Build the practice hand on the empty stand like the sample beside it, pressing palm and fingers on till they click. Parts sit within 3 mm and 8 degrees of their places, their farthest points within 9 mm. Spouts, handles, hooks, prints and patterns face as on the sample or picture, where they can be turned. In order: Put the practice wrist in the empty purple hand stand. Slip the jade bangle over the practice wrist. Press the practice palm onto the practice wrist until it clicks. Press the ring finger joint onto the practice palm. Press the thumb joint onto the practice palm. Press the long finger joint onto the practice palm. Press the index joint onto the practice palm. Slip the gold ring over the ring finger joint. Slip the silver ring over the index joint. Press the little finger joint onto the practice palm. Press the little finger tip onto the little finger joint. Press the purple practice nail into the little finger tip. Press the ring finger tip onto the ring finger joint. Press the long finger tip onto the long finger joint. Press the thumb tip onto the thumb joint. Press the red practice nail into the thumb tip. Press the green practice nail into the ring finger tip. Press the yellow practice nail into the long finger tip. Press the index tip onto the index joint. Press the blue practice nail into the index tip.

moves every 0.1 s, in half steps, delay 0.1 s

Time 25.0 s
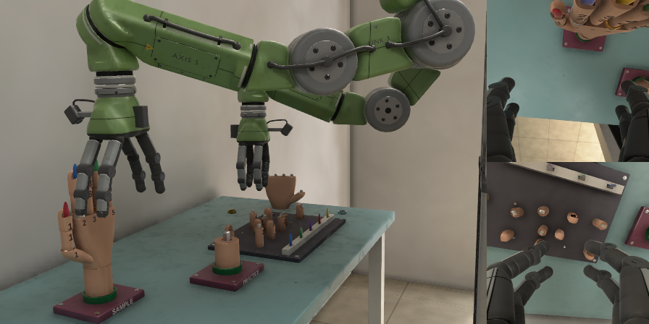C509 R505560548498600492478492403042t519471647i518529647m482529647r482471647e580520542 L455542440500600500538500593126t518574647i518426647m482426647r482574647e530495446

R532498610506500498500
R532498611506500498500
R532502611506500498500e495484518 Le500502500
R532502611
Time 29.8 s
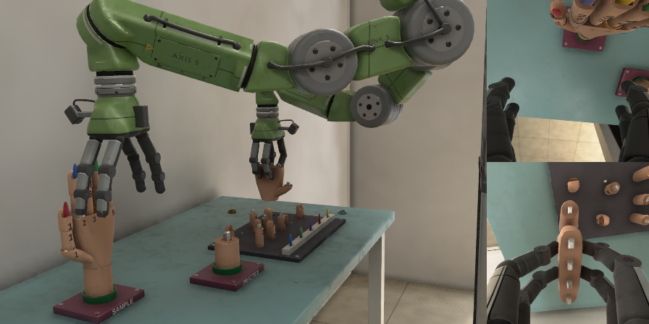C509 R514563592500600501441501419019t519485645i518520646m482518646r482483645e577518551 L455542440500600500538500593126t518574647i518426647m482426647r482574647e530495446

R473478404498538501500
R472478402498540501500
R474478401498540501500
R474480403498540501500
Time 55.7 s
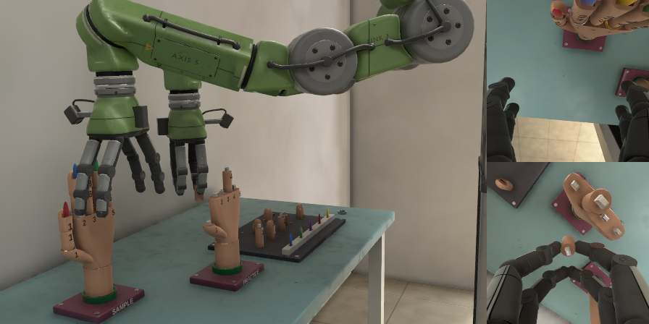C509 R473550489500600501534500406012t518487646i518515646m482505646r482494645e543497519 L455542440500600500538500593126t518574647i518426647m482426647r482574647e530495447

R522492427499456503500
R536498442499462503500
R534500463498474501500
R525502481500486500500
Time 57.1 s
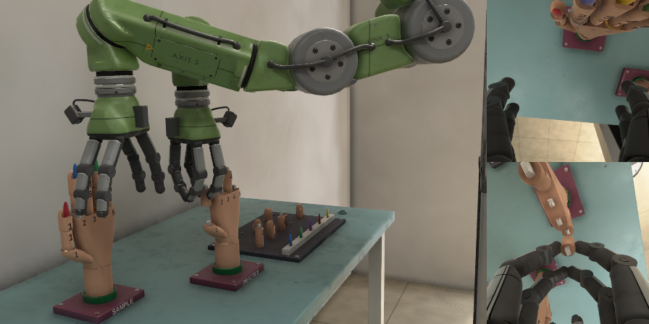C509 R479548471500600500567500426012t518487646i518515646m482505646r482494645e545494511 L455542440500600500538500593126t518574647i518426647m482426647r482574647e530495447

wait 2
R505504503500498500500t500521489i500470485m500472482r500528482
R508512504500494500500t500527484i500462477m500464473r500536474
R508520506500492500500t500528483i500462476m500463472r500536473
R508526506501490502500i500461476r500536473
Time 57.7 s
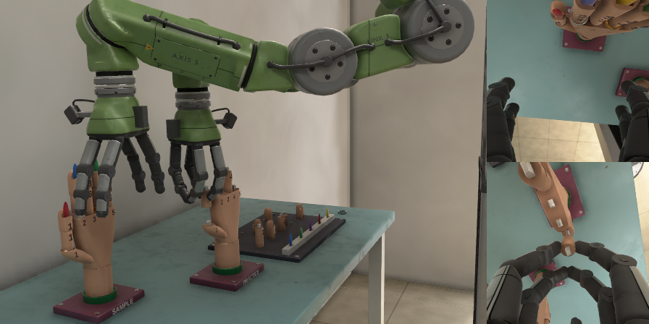C509 R479550471500600500569500427011t518487646i518514646m482505645r482495645e545495511 L455542440500600500538500593126t518574647i518426647m482426647r482574647e530495447

R506526504t500527484
R505524503
R503520501
R503516503
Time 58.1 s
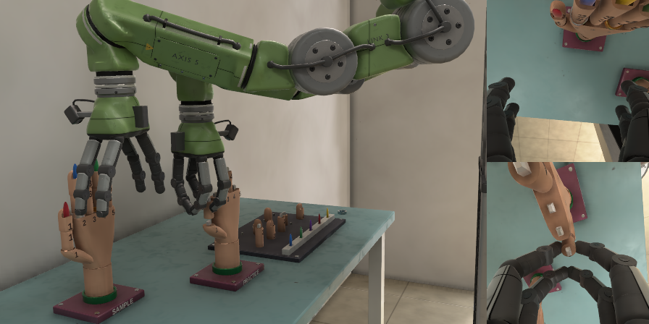C509 R480555472499600501572501430011t518488645i518515646m482504645r482495645e546498512 L455542440500600500538500593126t518574647i518426647m482426647r482574647e530495447

R504518505
R504522507
R504526507
R504530507
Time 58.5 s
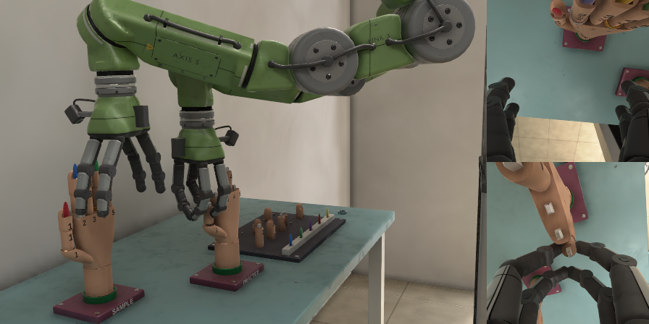C509 R480557472499600500572501430011t518488645i518515645m482504645r482495645e546499512 L455542440500600500538500593126t518574647i518426647m482426647r482574647e530495447

R504524507
R507524508
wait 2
R506514506500498500500
R506506504500496500500
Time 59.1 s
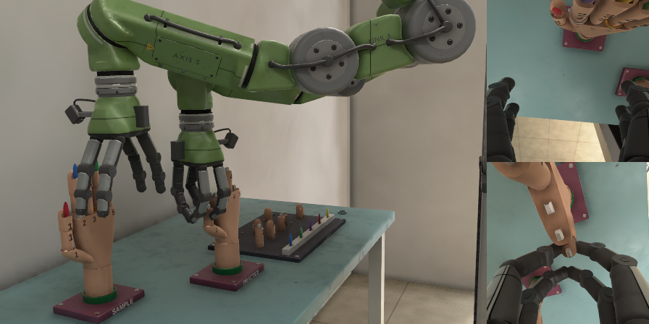C509 R480558472499600500572501430010t518488645i518515645m482504645r482495645e546499512 L455542440500600500538500593126t518574647i518426647m482426647r482574647e530495447

R505498503500496500500
R504492501500496500500
R504490501
hold
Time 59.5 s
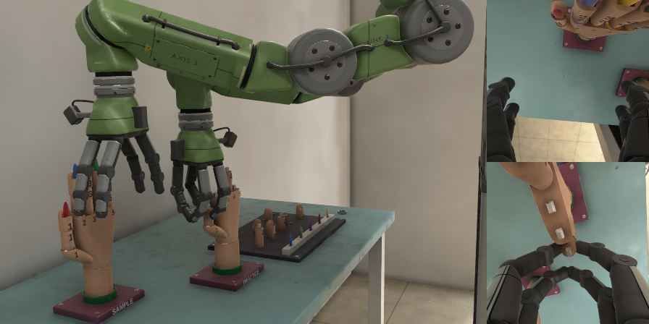C509 R480558471500600500573500432011t518488645i518515646m482504645r482495645e546499512 L454542440500600500538500593126t518574647i518426647m482426647r482574647e530495447

hold
hold
R504498501
hold
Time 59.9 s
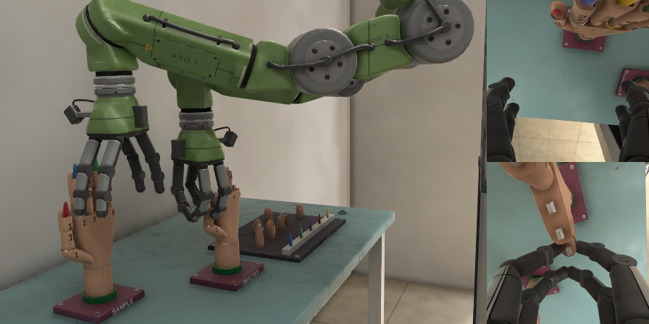C509 R480558471499600500574501432011t518488645i518515646m482504645r482495645e547499512 L454542440500600500538500593126t518574647i518426647m482426647r482574647e530495447

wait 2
R503498501
hold
Rm500464472r500535473
Ri500460475m500465473
Rr500534474
Rm500466473r500533474
Rt500526485m500467473
Rr500532474
Rt500522489i500467481m500474480r500525481
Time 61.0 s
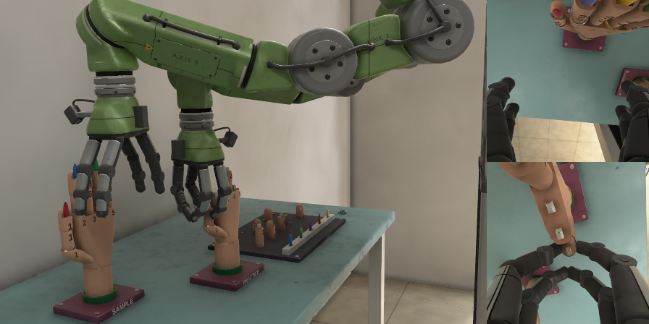C509 R480558471499600500574501432011t518488645i518515646m482504644r482495644e546499512 L455542440500600500538500593126t518574647i518426647m482426647r482574647e530495447

Rt500509497i500486495m500493495r500507495
Rt500499500i500500501m500506501r500494501
Ri500501500m500508501r500493501
Rt500499499i500502499m500508501r500492501
Rt500499499i500502499m500505501r500495501
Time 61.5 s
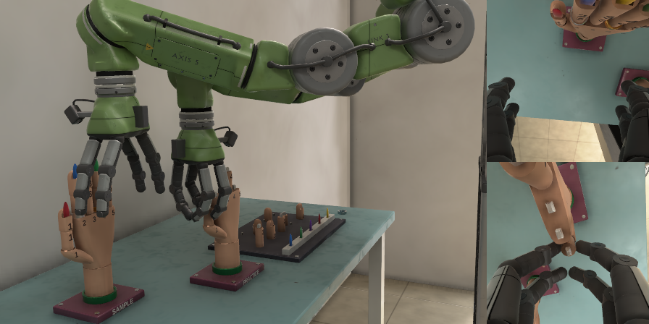C509 R480558471499600500574501432015t518485646i518517647m482510644r482490644e546499512 L455542440500600500538500593126t518574647i518426647m482426647r482574647e530495447

Rt500495500i500505500m500506501r500494501
Rt500492501i500507501m500511502r500490502
Ri500505501
Rt500497501i500501500
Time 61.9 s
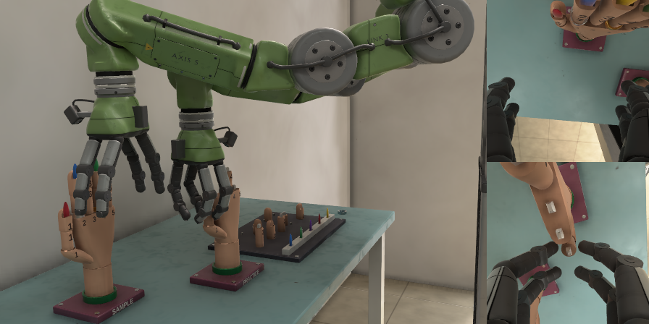C509 R480558471499600500574501432026t518480646i518522646m482518646r482482645e546499512 L455542440500600500538500593126t518574647i518426647m482426647r482574647e530495447

hold
R503484501m500501500
R503466503i500499500
R508440512500496500500m500499500
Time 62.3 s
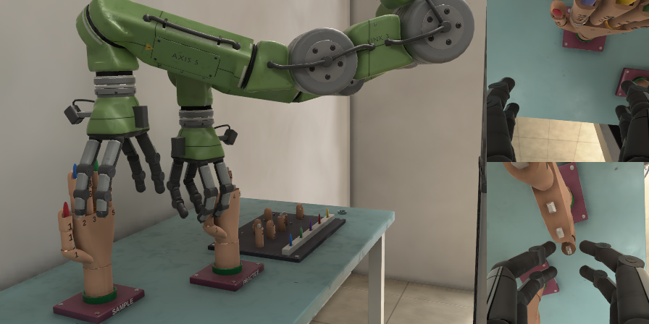C509 R480556471499600500574501433028t518478647i518522646m482523646r482477646e546498512 L455542440500600500538500593126t518574647i518426647m482426647r482574647e530495447

R516424524500494500500r500501500
R530418545500492500500
R543424566500490500500m500499500
R553444586502490499500
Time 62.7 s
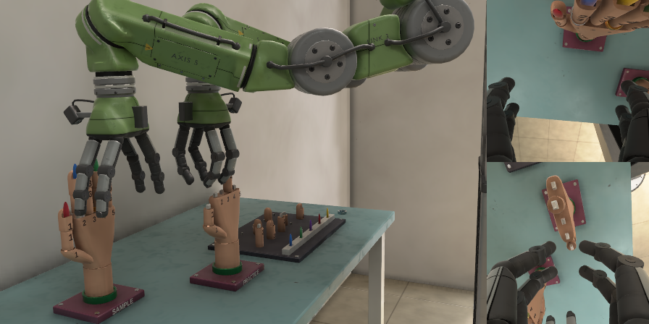C509 R484541478499600500577501436027t518478647i518522646m482522646r482478646e549495515 L454542440500600500538500593126t518574647i518426647m482426647r482574647e530495447

R560470594501490497500
R562508593501488497500
R558540588501488497500
R550568581501490497500
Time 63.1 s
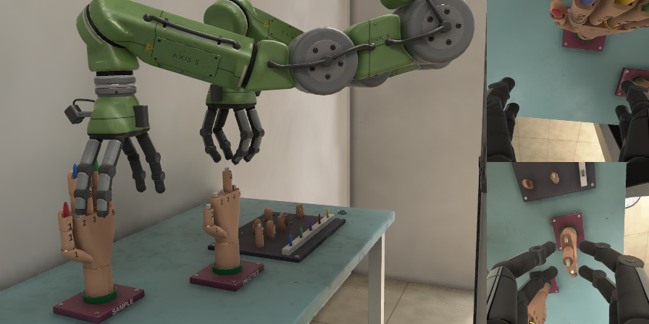C509 R496537496498600499582501442027t518478647i518522646m482522646r482478646e562495526 L455542440500600500538500593126t518574647i518426647m482426647r482574647e530495447

R539584574501490497500
R530596566501488497500e548538531
R523598562502488499500
R516594556502490499500
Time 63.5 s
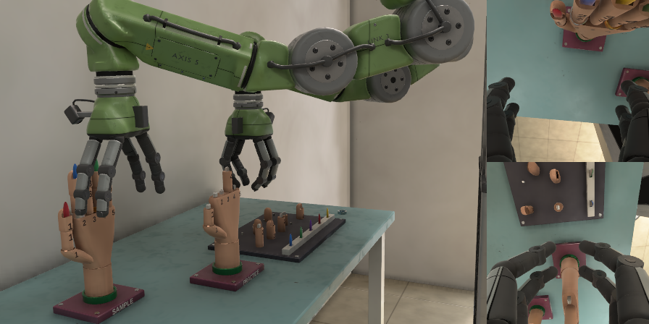C509 R503555511500600499586500449027t518478647i518522646m482522646r482478646e575504534 L455542440500600500538500593126t518574647i518426647m482426647r482574647e530495446

R510586549502492499500
R506564536501494502500
R504540524501496502500
R502518512
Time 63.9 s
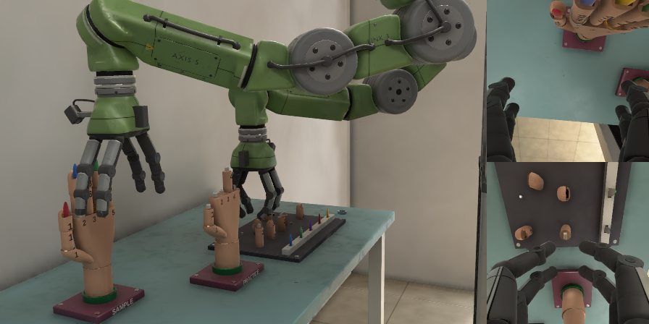C509 R505571520500600500589500454027t518478647i518522646m482522646r482478646e579510537 L455542440500600500538500593126t518574647i518426647m482426647r482574647e530495447

hold
hold
hold
R502510499
R502522499
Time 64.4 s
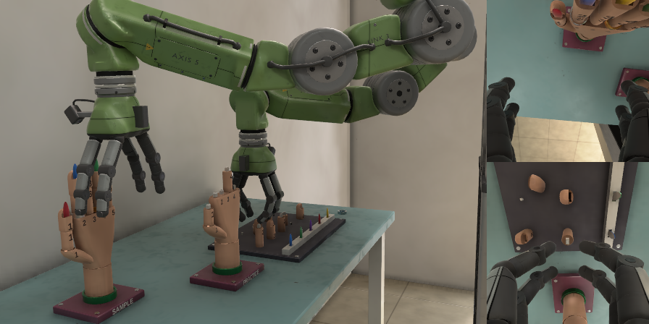C509 R504573521500600500589500454027t518478647i518522646m482522646r482478646e580511538 L455542440500600500538500593126t518574647i518426647m482426647r482574647e530495447

R502532499
R503536501
R503530501
R503520501
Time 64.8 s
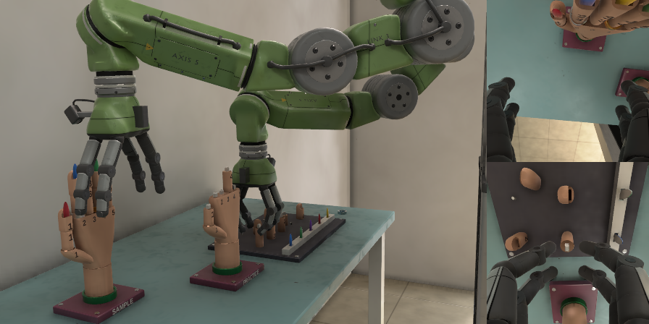C509 R505580521500600500589500454027t518478647i518522646m482522646r482478646e580513537 L455542440500600500538500593126t518574647i518426647m482426647r482574647e530495447

R500510500
hold
hold
R504498501t500503500i500498500m500498500r500502500
Rt500505500i500495500m500496500r500504500
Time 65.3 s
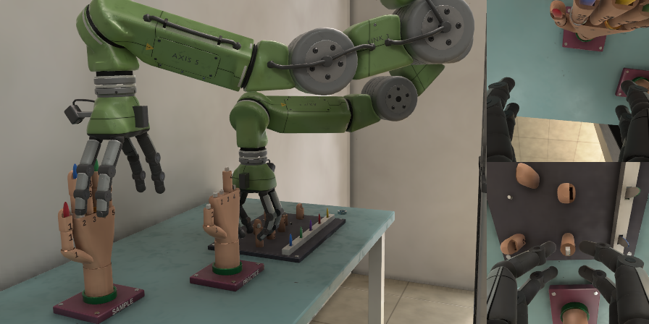C509 R504582521500600500589500454027t518478647i518522646m482522646r482478646e580514537 L455542440500600500538500593126t518574647i518426647m482426647r482574647e530495447

Rt500505500m500496500
Rt500505500i500495500m500496500r500504500
Rt500505500i500495500m500496500r500504500
Rt500505500i500495500m500496500r500504500
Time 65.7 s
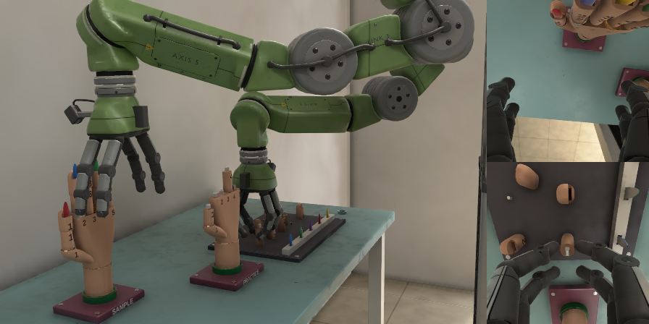C509 R504582521500600500589500454017t518484647i518517646m482518646r482482646e580514537 L455542440500600500538500593126t518574647i518426647m482426647r482574647e530495447

Rt500499500i500501500m500496500r500504500
Ri500500499m500496500r500504500
Rt500499499m500496500r500504500
Rm500496501r500504501
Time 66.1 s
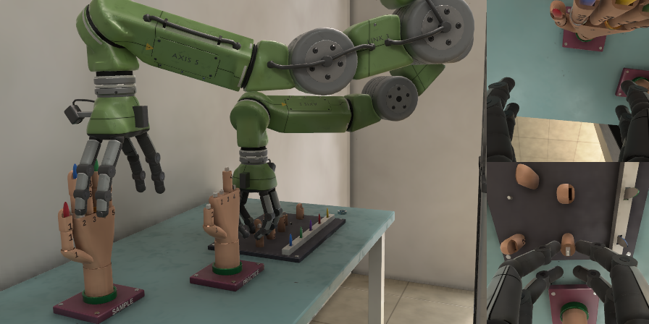C509 R504582521500600500589500454017t518484647i518517647m482513646r482486646e580514537 L455542440500600500538500593126t518574647i518426647m482426647r482574647e530495447

Rm500496500r500504500
Rm500495500r500505500
Ri500501500m500494500r500505500
Rr500505500
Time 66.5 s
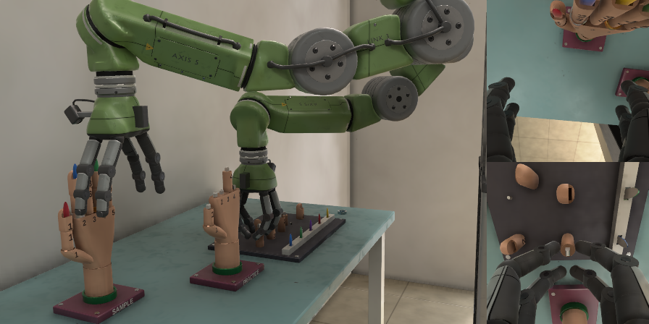C509 R504582521500600500589500454017t518484646i518517646m482509647r482491647e580514537 L455542440500600500538500593126t518574647i518426647m482426647r482574647e530495447

Rt500504499i500495499m500495498r500504498
Rt500509497i500487496m500488494r500512494
Rt500514495i500480492m500481489r500519490
Ri500480492r500519490
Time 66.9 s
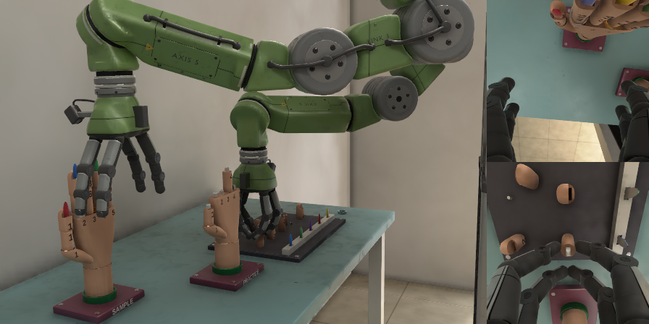C509 R504582521500600500589500454014t518485646i518516646m482506647r482494646e580514537 L455542440500600500538500593126t518574647i518426647m482426647r482574647e530495447

Rt500514494m500482490
R503490501
R503480501m500482490
R500468500
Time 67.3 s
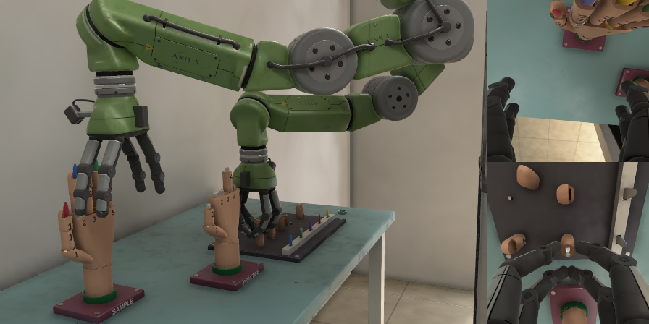C509 R504580521500600500589500454012t518486646i518515646m482505646r482494646e580514537 L455542440500600500538500593126t518574647i518426647m482426647r482574647e530495446

R497458497
R484440490
R469424483
R453414471
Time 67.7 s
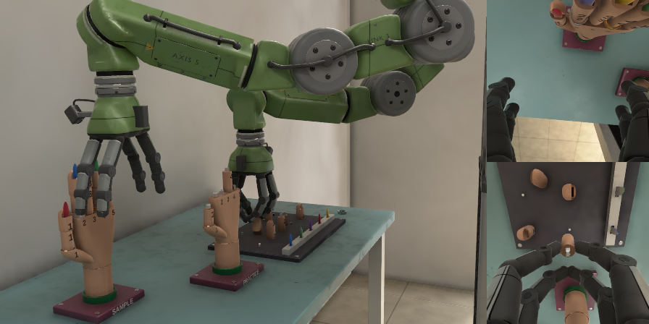C509 R502570520499600500589500454012t518486646i518515646m482505646r482494646e578511537 L455542440500600500538500593126t518574647i518426647m482426647r482574647e530495447

R443412460
R437416449
R437420443
R443426435
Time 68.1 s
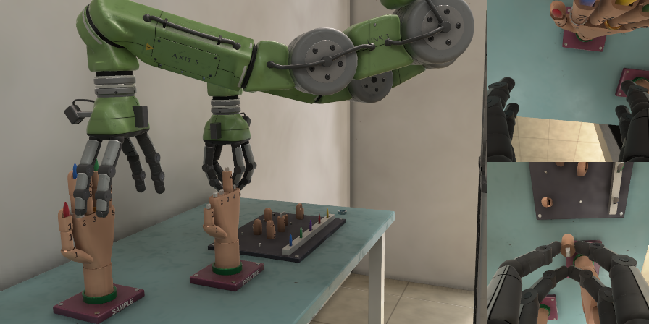C509 R489553511500600500589500454012t518486646i518515646m482505646r482494646e565503533 L455542440500600500538500593126t518574647i518426647m482426647r482574647e530495447

R453430427
R470436415498502501500
R488444407
R513458412
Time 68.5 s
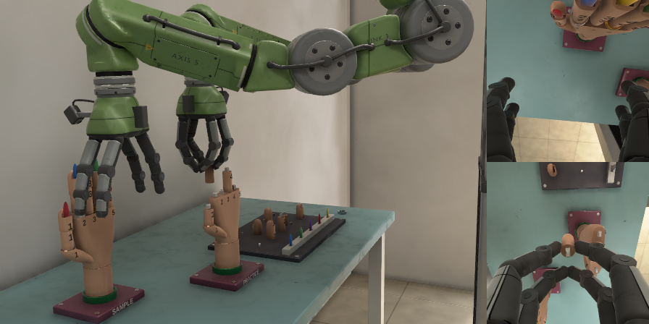C509 R480539494500600500589500454012t518486646i518515646m482505646r482494646e551493524 L454542440500600500538500593126t518574647i518426647m482426647r482574647e530495447

R533472428
R536484455
R529492480
R518498496
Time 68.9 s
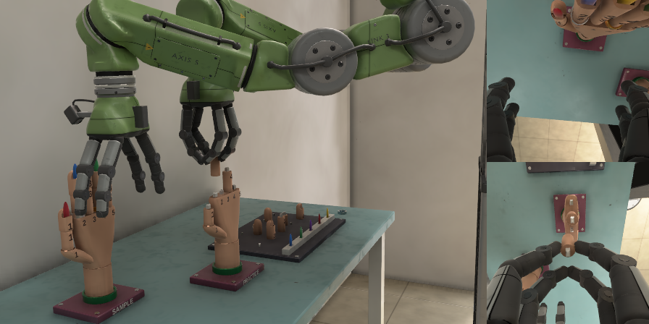C509 R485534481500600500589500454012t518486646i518515646m482505646r482494646e551490517 L455542440500600500538500593126t518574647i518426647m482426647r482574647e530495447

R509500501
hold
hold
hold
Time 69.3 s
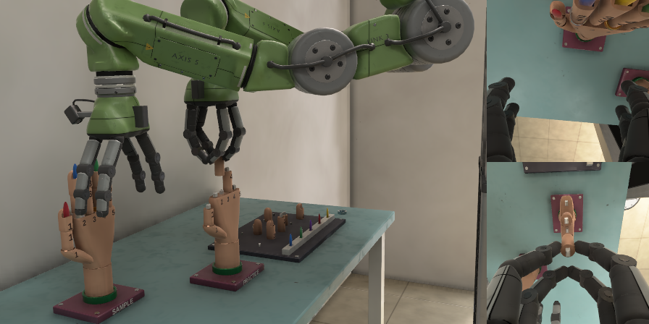C509 R487534480500600500589500453012t518486646i518515646m482505646r482494646e552490517 L454542440500600500538500593126t518574647i518426647m482426647r482574647e530495447

hold
R504510505t500521490i500471485m500472482r500528482e503502501
R506524511t500528484i500462476m500463473r500537473e506508506
R506532511i500461475m500463472r500537472
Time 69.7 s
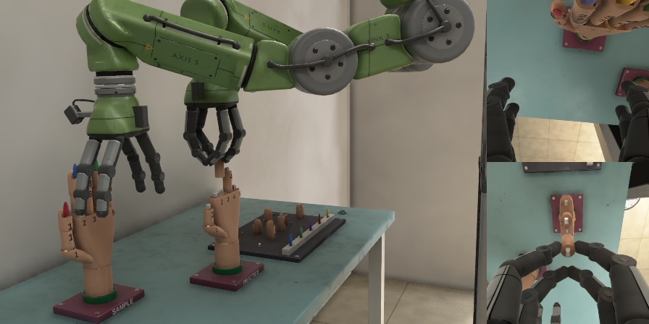C509 R487535481500600500589500454011t518487646i518514646m482505646r482495646e552491518 L455542440500600500538500593126t518574647i518426647m482426647r482574647e530495447

R504530507t500528484m500463472r500537472
R504526505i500460475
R503522503
R503520503
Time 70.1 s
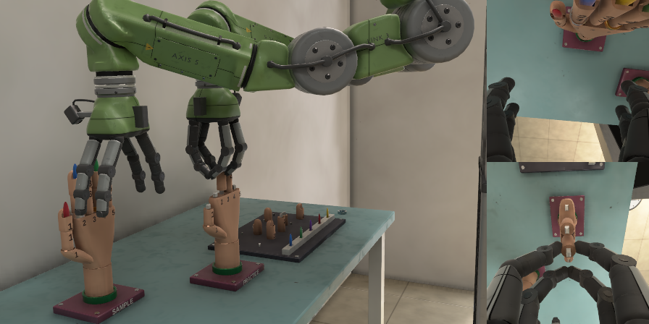C509 R487541482500600500589500453011t518488646i518514646m482504646r482495645e553494519 L455542440500600500538500593126t518574647i518426647m482426647r482574647e530495447

R504524505
R504528507
R504530507
R504526505
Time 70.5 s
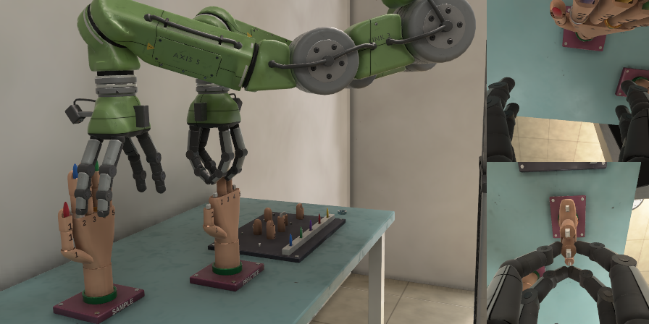C509 R487543482499600500589500454010t518488645i518514645m482504646r482495645e553495519 L455542440500600500538500593126t518574647i518426647m482426647r482574647e530495447

R506524506
hold
hold
R506514504499498498500
R505506503
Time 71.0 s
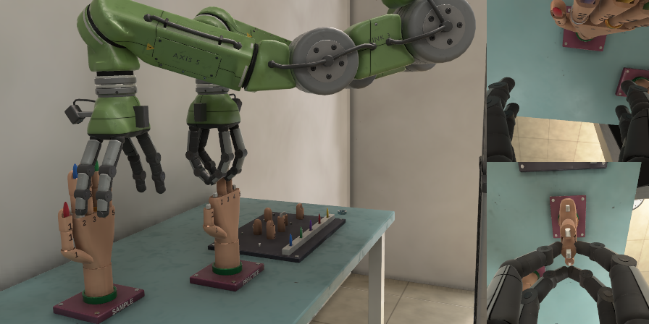C509 R487543482500600500589500454010t518488645i518514645m482504646r482495645e553495519 L455542440500600500538500593126t518574647i518426647m482426647r482574647e530495447

R503498501
R503490501
R504490501
hold
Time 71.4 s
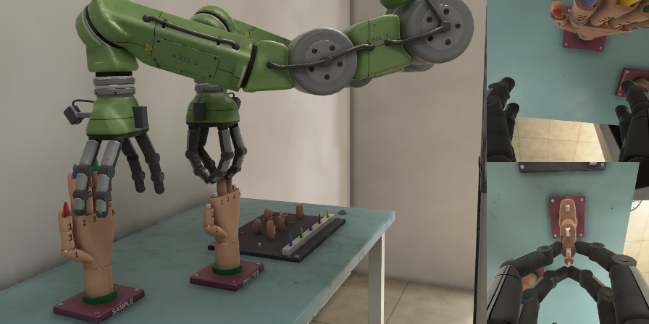C509 R487543482501600500589499454011t518488646i518514646m482504646r482495645e553495519 L454542440500600500538500593126t518574647i518426647m482426647r482574647e530495447

hold
R504498501
hold
hold
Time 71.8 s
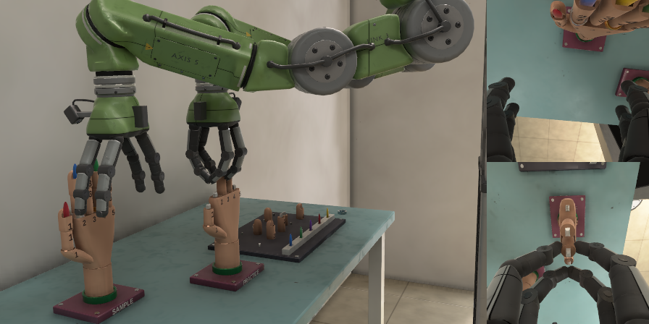C509 R487543482500600499589500454011t518488646i518514646m482504646r482495645e554495519 L455542440500600500538500593126t518574647i518426647m482426647r482574647e530495447

hold
R503498501
hold
Rm500464472r500536472
Rm500465472r500535472
hold
Rm500466472r500534473
Rr500533473
Rm500467473
Rt500523488i500467481m500474480r500526480
Rt500509497i500486495m500493495r500507495
Rt500499500i500500501m500506501r500494501
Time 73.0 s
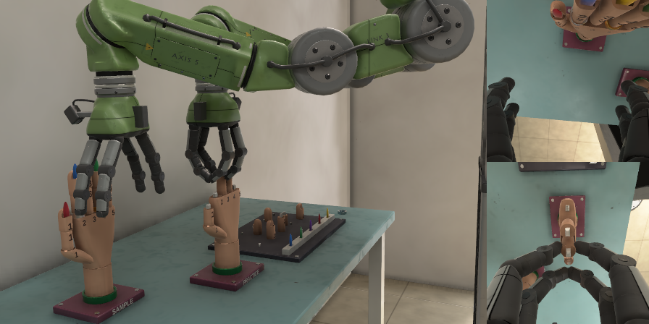C509 R487543482500600500589500454011t518488646i518514646m482505644r482495644e553495519 L455542440500600500538500593126t518574647i518426647m482426647r482574647e530495447

Rt500499500i500501500m500508502r500492502
Rt500499499i500501499m500508501r500492501
Rt500499499i500502499m500505501r500495501
R503500501t500496500i500505500m500506501r500494501
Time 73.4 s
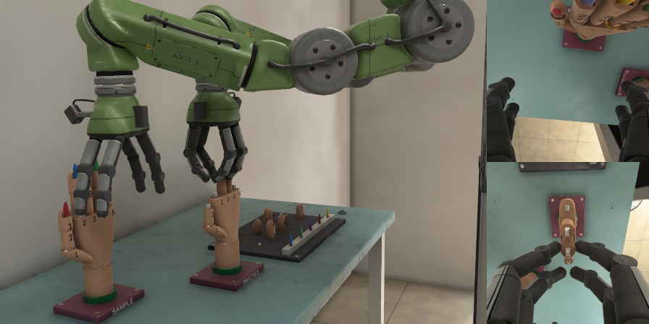C509 R487543482500600500589500454016t518485646i518516646m482511645r482489645e553495519 L455542440500600500538500593126t518574647i518426647m482426647r482574647e530495447

Rt500491500i500508500m500511501r500490501
Rt500493500i500506500m500510501r500491501
Rt500498500i500502500m500507501r500493501
R503496501i500499501r500497501
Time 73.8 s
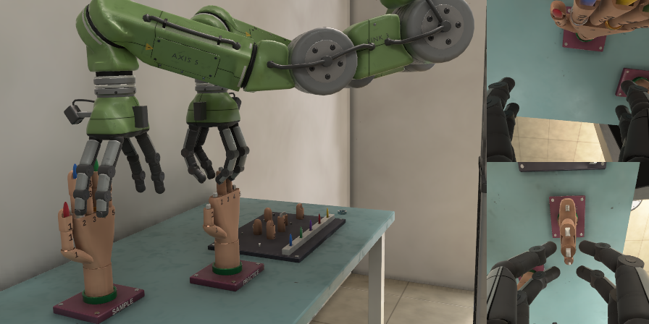C509 R487543482500600500589500454029t518478646i518523646m482520646r482480646e553495519 L455542440500600500538500593126t518574647i518426647m482426647r482574647e530495447

R503486501t500501501r500499501
R503472503i500499500
R512462517498498501500m500499500r500501500
R523460539
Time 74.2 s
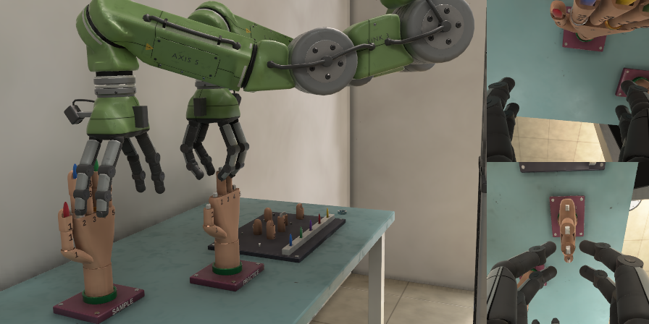C509 R487540482500600500589500454028t518478647i518522647m482523646r482477647e553494519 L455542440500600500538500593126t518574647i518426647m482426647r482574647e530495447

R536478566497496503500
R547500586495494504500m500499500r500501500
R552520594492494502500
R551530593494494502500
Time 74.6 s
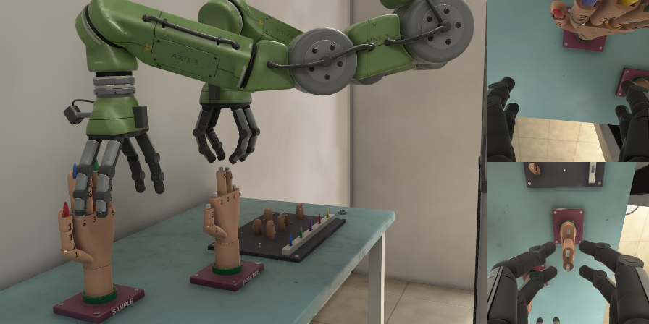C509 R493536494498600497590500457027t518478647i518522646m482522646r482478646e562494527 L455542440500600500538500593126t518574647i518426647m482426647r482574647e530495447

R546542590494492502500
R543552587494492502500
R542560583494494502500
R541564581494494502500
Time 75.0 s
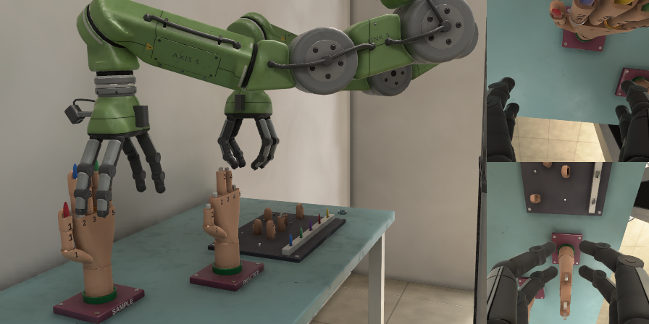C509 R503544512496600491592500461027t518478647i518522646m482522646r482478646e577501536 L455542440500600500538500593126t518574647i518426647m482426647r482574647e530495447

R538566578494494502500
R538566578494494502500
R536566577495494504500
R536566577495494504500e539512498
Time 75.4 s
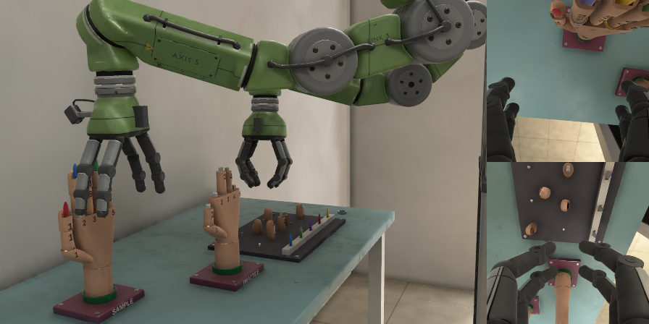C509 R511557529495599486594499465027t518478647i518522646m482522646r482478646e590507540 L455542440500600500538500593126t518574647i518426647m482426647r482574647e530495446

R534562571494494502500e530508494
R529552564496496501500e519506494
R522538548499496503500
R514522531499498503500
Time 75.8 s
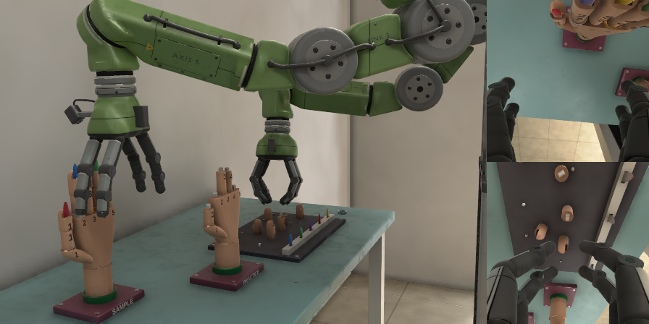C509 R517570544494598481595499469027t518478647i518522646m482522646r482478646e596509539 L455542440500600500538500593126t518574647i518426647m482426647r482574647e530495447

R509510514
hold
hold
hold
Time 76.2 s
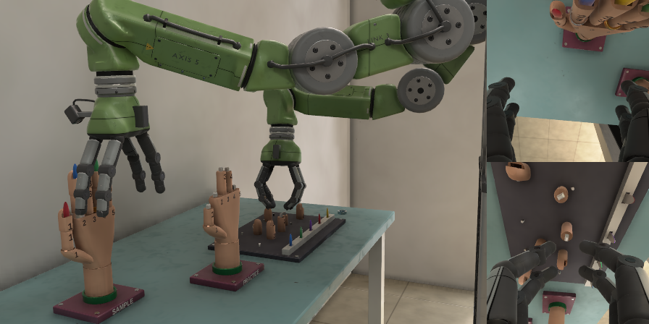C509 R519574548494598480595500470027t518478647i518522646m482522646r482478646e597510539 L455542440500600500538500593126t518574647i518426647m482426647r482574647e530495447

hold
R500500500
R498500501
hold
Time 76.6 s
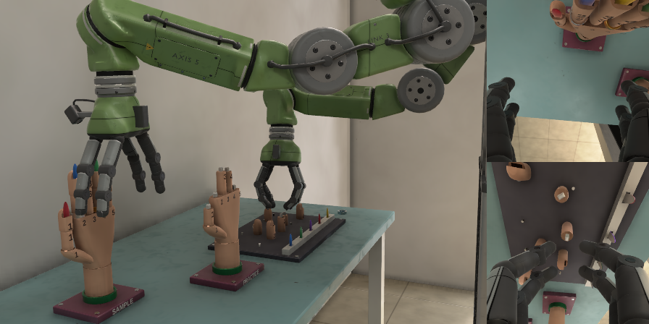C509 R519574548494598480595500470027t518478647i518522646m482522646r482478646e597510539 L455542440500600500538500593126t518574647i518426647m482426647r482574647e530495447

hold
hold
R502510499
R502520499
R502532499
